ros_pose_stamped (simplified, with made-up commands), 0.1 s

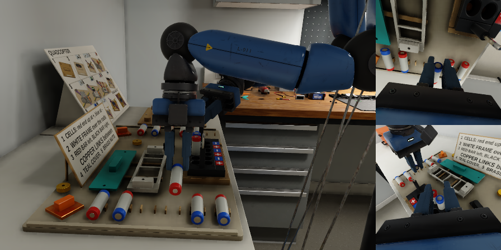R 418 -22 125, 58 73 -36, 79 -61 2, 25. L 458 162 79, -1 18 -98, -100 0 1, 20. Base. Camera 430 685 312, 2 -96 -29, -100 -3 3
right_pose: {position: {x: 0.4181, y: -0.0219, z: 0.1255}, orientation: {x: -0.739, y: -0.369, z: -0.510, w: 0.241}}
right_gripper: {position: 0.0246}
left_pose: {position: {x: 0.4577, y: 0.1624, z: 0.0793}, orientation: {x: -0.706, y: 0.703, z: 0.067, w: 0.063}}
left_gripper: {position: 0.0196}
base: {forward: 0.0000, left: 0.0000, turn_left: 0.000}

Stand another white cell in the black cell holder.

right_pose: {position: {x: 0.4224, y: -0.0354, z: 0.1563}, orientation: {x: -0.726, y: -0.446, z: -0.470, w: 0.229}}
left_pose: {position: {x: 0.4481, y: 0.1299, z: 0.1382}, orientation: {x: -0.711, y: 0.702, z: -0.023, w: -0.021}}
left_gripper: {position: 0.0000}
